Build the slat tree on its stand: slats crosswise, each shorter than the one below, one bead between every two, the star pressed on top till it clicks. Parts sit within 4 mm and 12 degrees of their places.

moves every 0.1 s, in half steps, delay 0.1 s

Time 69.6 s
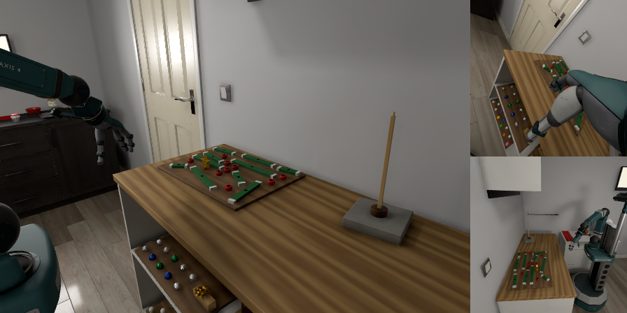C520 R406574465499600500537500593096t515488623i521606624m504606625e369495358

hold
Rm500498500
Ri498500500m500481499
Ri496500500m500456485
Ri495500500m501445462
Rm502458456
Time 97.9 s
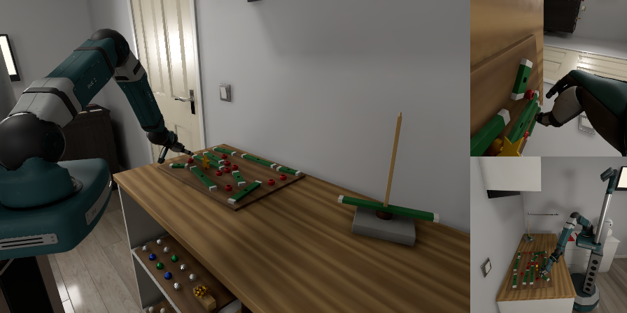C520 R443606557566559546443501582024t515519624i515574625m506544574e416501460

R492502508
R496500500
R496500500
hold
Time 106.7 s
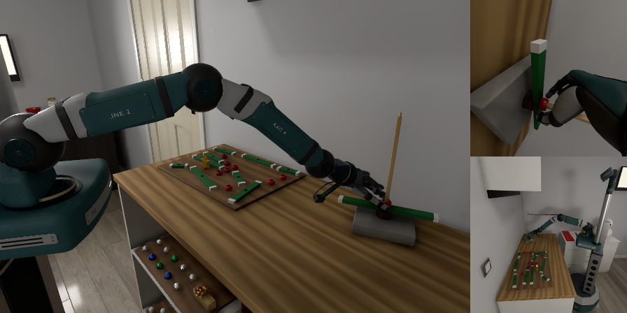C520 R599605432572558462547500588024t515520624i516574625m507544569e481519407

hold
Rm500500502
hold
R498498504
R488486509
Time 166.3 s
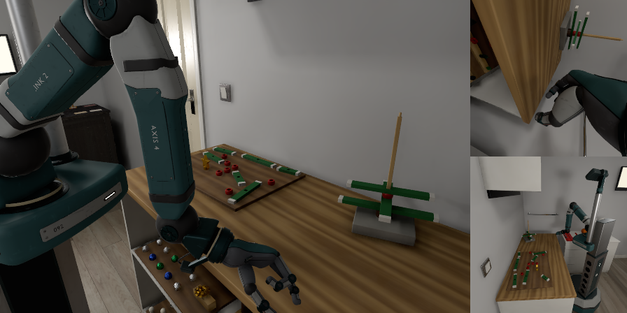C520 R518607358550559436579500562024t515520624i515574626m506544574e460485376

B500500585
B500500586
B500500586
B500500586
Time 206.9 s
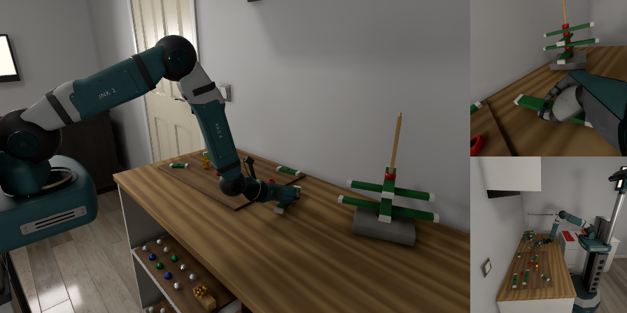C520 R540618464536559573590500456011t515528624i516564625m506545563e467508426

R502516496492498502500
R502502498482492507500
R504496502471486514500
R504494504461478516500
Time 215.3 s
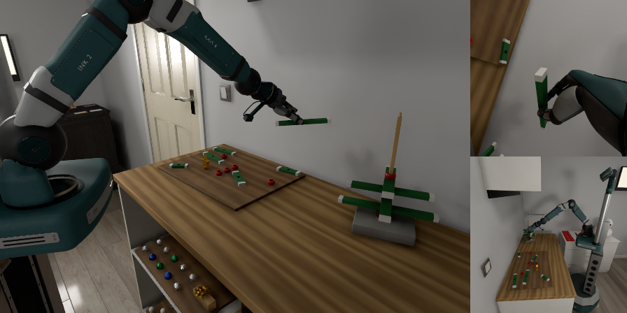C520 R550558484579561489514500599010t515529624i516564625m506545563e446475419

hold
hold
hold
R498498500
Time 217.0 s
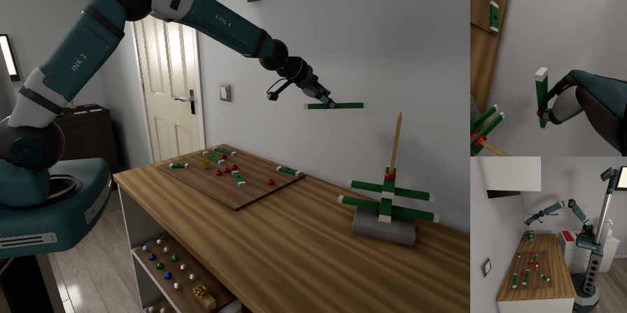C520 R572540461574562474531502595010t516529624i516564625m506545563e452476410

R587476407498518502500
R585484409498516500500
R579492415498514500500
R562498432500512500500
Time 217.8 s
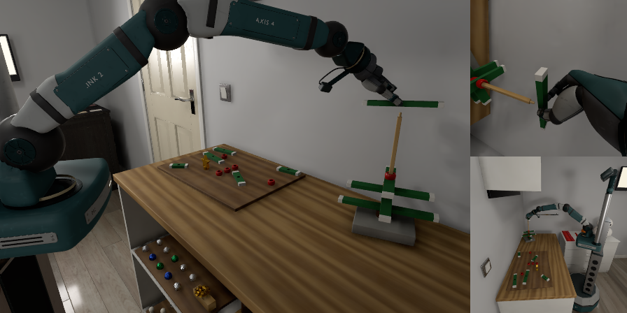C520 R598535433567563461547504588010t515529624i516564625m506545563e467489404

hold
R500514500502502500500
R500528500504502498500
R500530500
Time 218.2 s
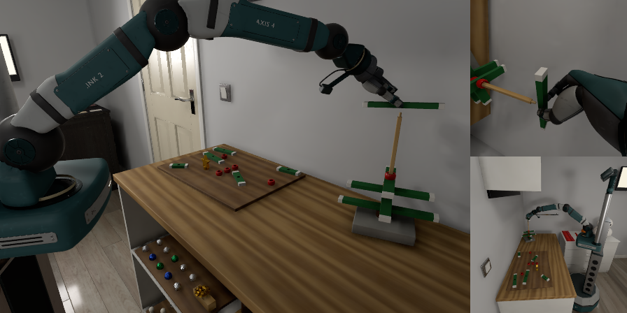C520 R598538433568563462548502588010t515529624i516564625m506545563e467489404

R498524500
R498522500
R500522500
R500528500
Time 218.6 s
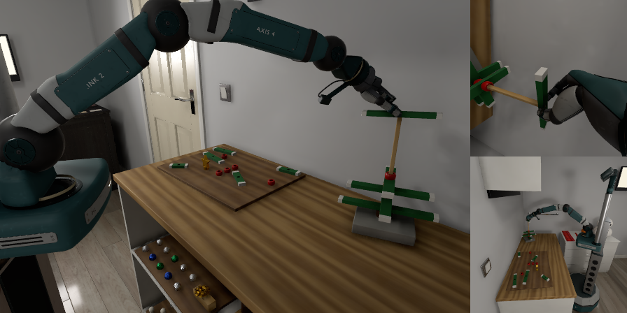C520 R598543433568563462548502588010t515529624i516564625m506545563e467490404

R500538500
R500560500
R500582500
R500594500
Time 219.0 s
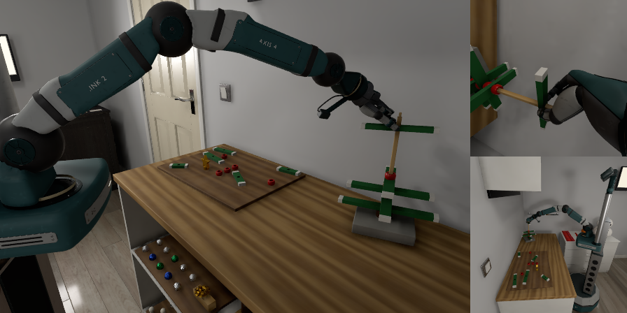C520 R598556433568563462548502588010t515529624i516564625m506545563e469493405

R500596500
R498592500
R498584500
R500560500
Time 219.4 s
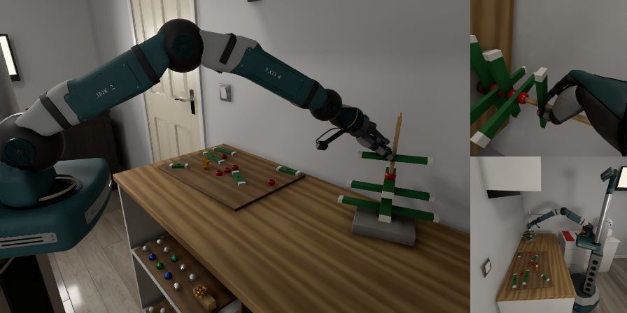C520 R598575433568563462548502588010t515529624i516564625m506545563e474501406

R500536500t501511497i501490497
R498516500t500504499i500497499
R498506500t500499500i500501500
R500500500t500497500i500503500
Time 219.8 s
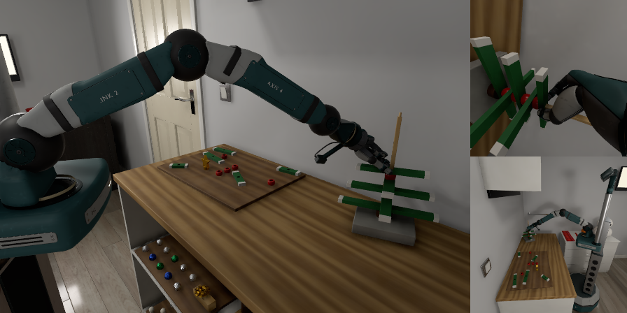C520 R598580433568563462548502588012t515528624i515566625m506545563e475503406

Rt500495500i500504500
Rt500492500i500507500m500499505
Rt500494500m500498507
Rt500496501m500498508
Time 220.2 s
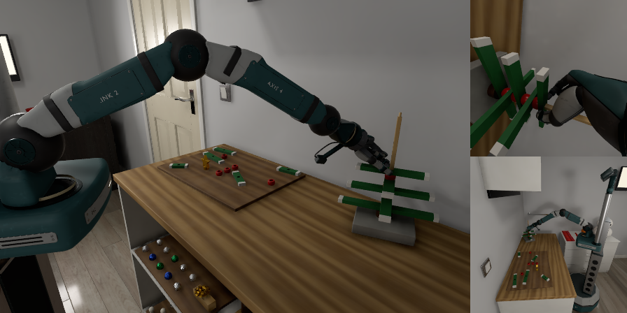C520 R598580433568563462548502588021t515521624i515572625m506543567e475503406

Rm500500506
Rm500501504
Rm500501503
hold
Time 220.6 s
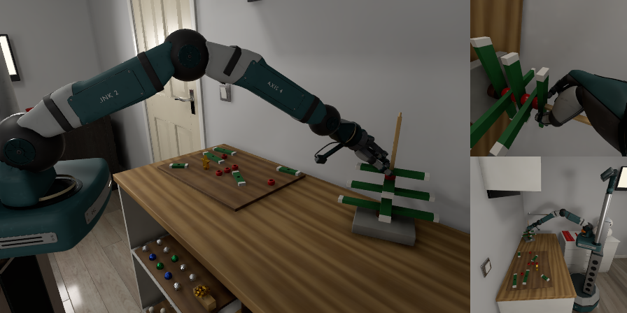C520 R598580433568563462548502588024t515519625i515574625m506543574e475503406

hold
R488488507
R477474513502498502500
R461470518506500504500
R451474519512504505500
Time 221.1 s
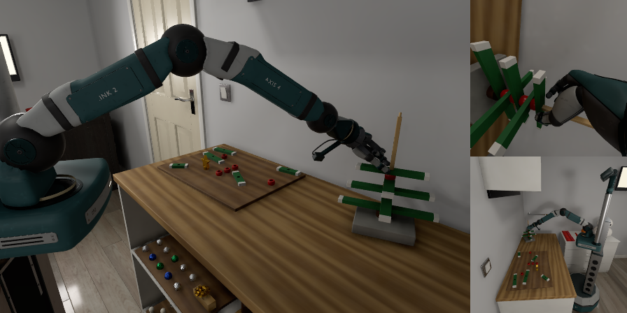C520 R595577435568564463547501588024t515519625i515574625m506543574e472498407

R443480519518508507500
R437488524525512511500
R436500534533516512500
R436512542539518516500
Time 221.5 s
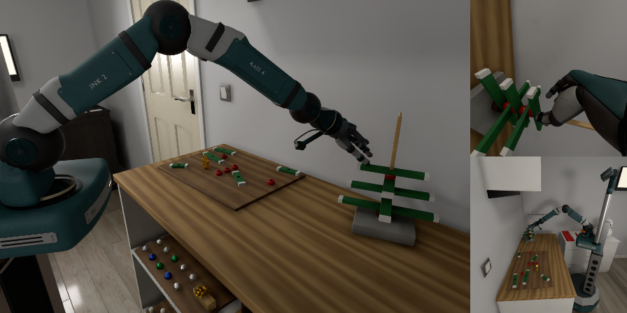C520 R582573440561573469553491584024t515519625i515574625m506543574e465488408

R439522550543520520500
R439528556545522521500
R441532557545524521500
R441536559545524523500
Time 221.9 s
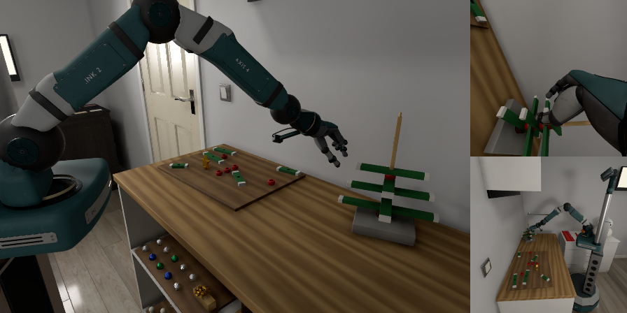C520 R568579451547587487568474569024t515519625i515574625m506543574e461485411

R443538559545524523500
R443538559545524523500
R443538559546524525500
R443540561546524525500
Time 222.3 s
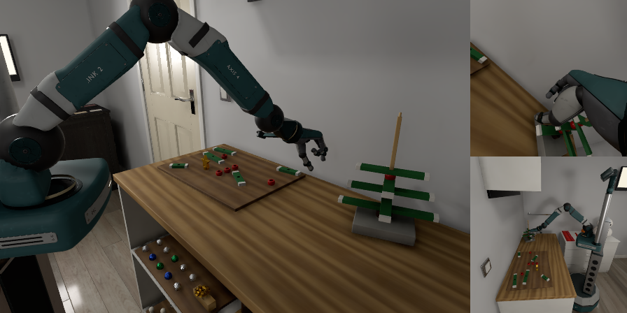C520 R555587464530595511583468545024t515519625i515574625m506543574e460485416

R445542561544524528500
R445542561544524528500
R443542561542524528500
R443542561542524530500
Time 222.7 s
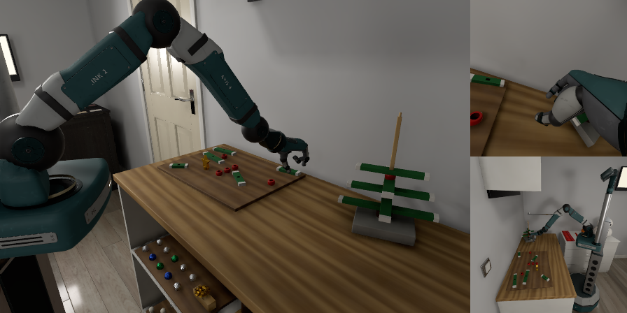C520 R543596478516592537595476519024t515519625i515574625m506543574e459489422

R445544561540524530500
R449542557538522528500
R459534546529518522500
R472522532519512517500
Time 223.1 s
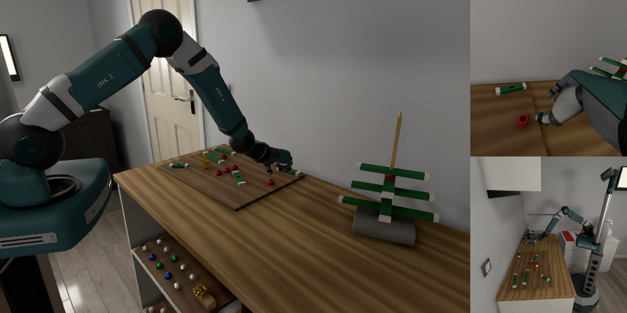C520 R531605491506580559600494498024t515519625i515574625m506543574e459494429

R485510517511506509500
hold
hold
hold
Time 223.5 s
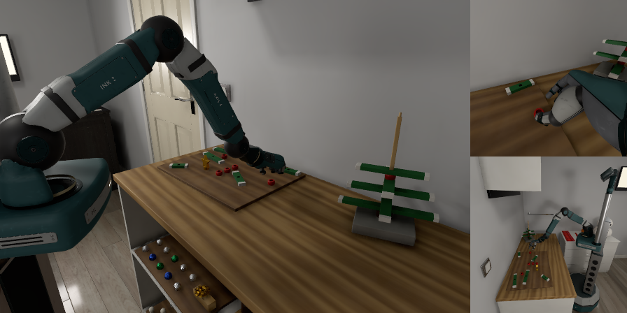C520 R529606494504577564600500494024t515519625i515574625m506543574e458495430

R500512508
R501526514500498500500
R501536518
R503538518500498498500
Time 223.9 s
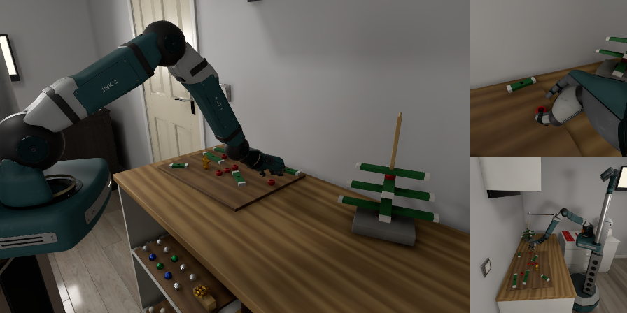C520 R529611497503577564600501495024t515519625i515574625m506543574e460499432

R501536510
R500530502
R500516500500500500500
R500506500t500507500i500495501
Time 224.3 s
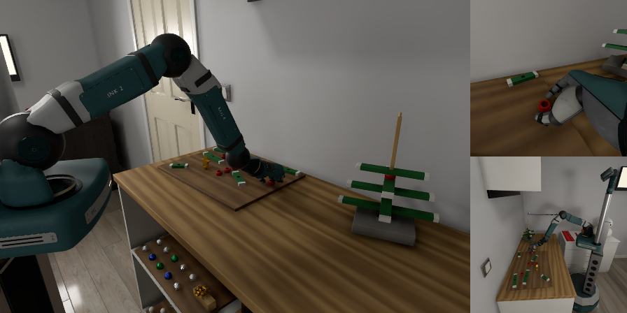C520 R529617499503577564600500496024t515519625i515574625m506543574e461505434

R500502498t500513500i500489501
R500502498i500489500
Rt500504499i500496499
Rt501508497i501492497m500500498
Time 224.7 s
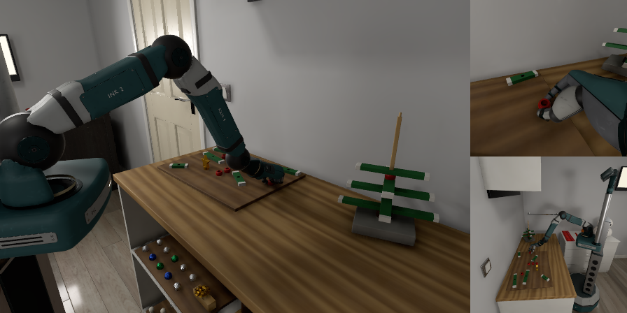C520 R529618498503577564600500496011t515528625i515566626m506543574e462505434

Rt501514496i502486496m500500497
Rt501516495i502484495
R500498500m500500497
R500484500m500500497
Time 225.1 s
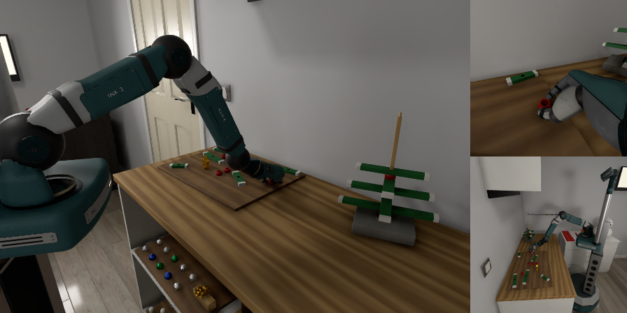C520 R529618498503577564600500496010t515530624i515565625m506544571e462505434

R502466498t502515496m500500497
R511450489500502500500m500500497
R521440477500506500500
R534428466500508500500m500500497
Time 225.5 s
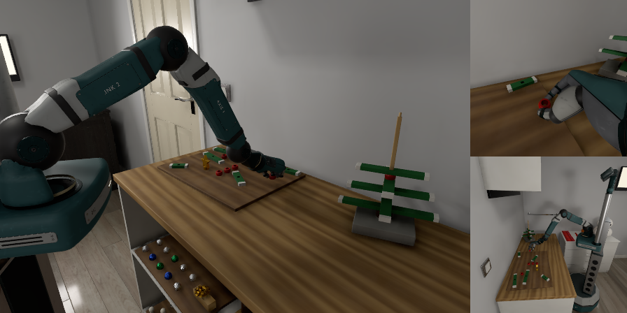C520 R531608496504576564600500494010t515529624i515565625m506544567e460498431

R546418457500510500500
R551410449500512500500m500500497
R555408445500512500500
R559408441498512500500
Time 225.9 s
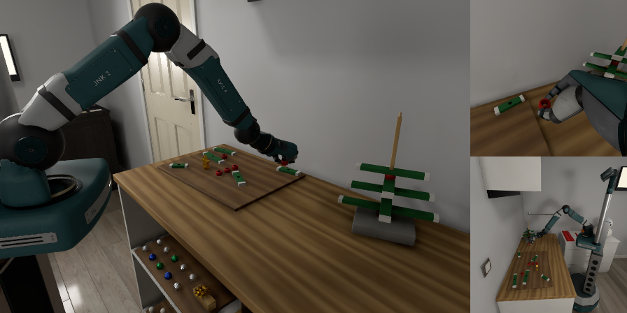C520 R542589486510576564599500485010t515529624i515565625m507544564e457487422

R559410441498514500500m500501499
R561410440500514500500
R563412440500514500500
R563414438500514500500
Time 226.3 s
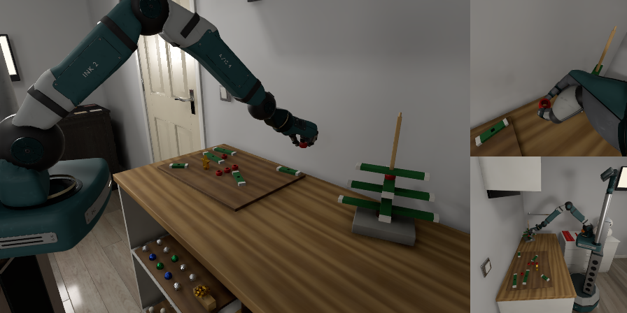C520 R555570474516576563597500476010t515529624i515565625m507545563e455480414

R564416434500514500500
R566418434500514500500
R568420432500512500500
R570424430498514500500
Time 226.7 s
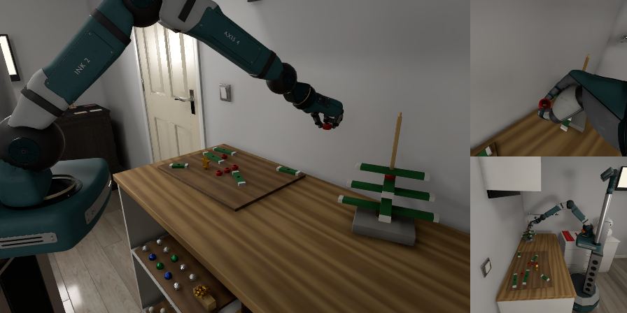C520 R569553460522577561594500466010t515529624i515565625m507545563e455477407

R572430428500514500500
R574436426500514498500
R578442421500514498500
R578456421500514500500
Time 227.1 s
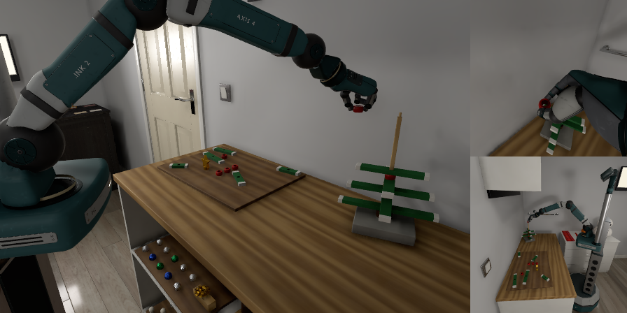C520 R585539445528577558590500457010t515529624i515565625m507545563e460481402

R576470424500514500500
R560486436500510498500
R543496453500506498500
R523500477500504498500
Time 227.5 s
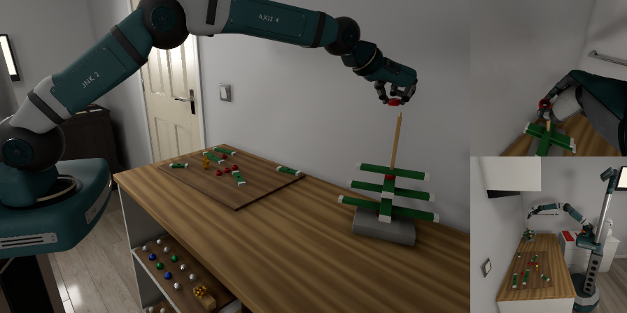C520 R598535432532577556587500450010t515529624i515565625m507545563e468490399

R507500490
hold
hold
R502514500
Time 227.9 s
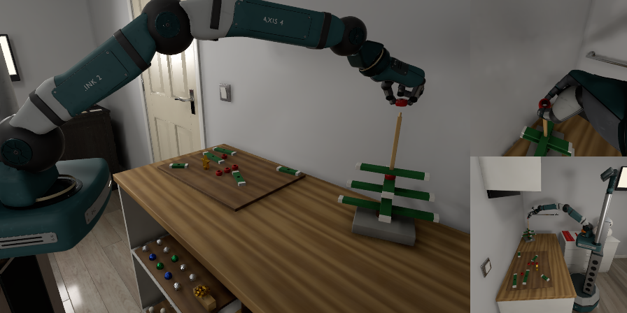C520 R599535431533577555586500450010t515529624i515565625m507545563e469490399

R502528500
R502530500500500502500t501516496
R500524500
R500522500
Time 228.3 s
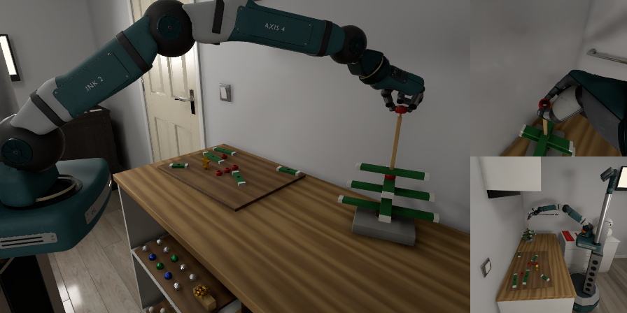C520 R600540431532577555586500449010t515529624i515565625m507545563e470492399

R500522500
R500524500
R500532500
R500554500
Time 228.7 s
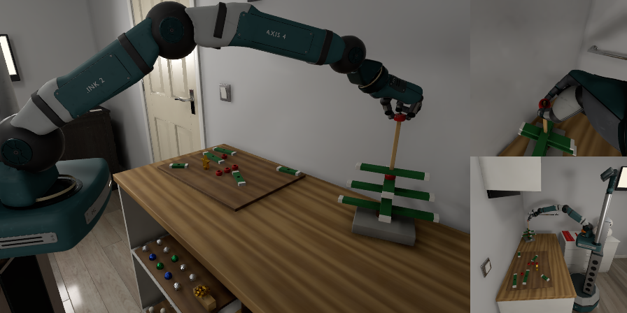C520 R599546431532577555586500450010t515529624i515565625m507545563e471493399

R500574500
R500588500
R500590500
R500588500
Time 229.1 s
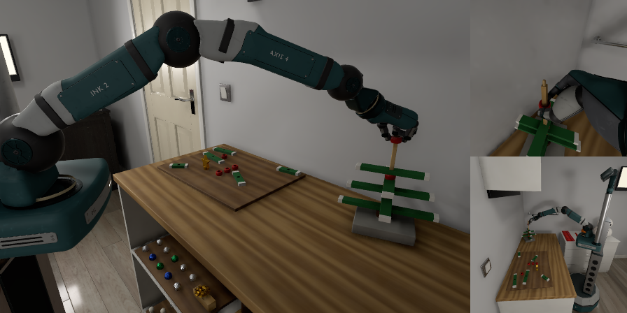C520 R599563431532577555586500450010t515529624i515565625m507545563e474498400

R500578498
R498558498
R498536498t501512496i502489497
R500514500t500504499i500496499
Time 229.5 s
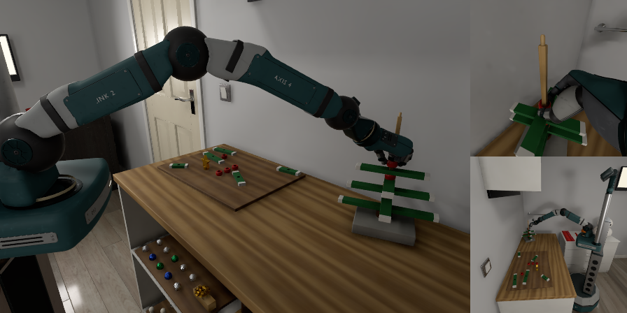C520 R599576431532577555586500450010t514529624i515565625m507545563e476503400

Rt500499500i500501500
Rt500497500i500503500
Rt500495500i500505500
Rt500490500i500509500m500499505
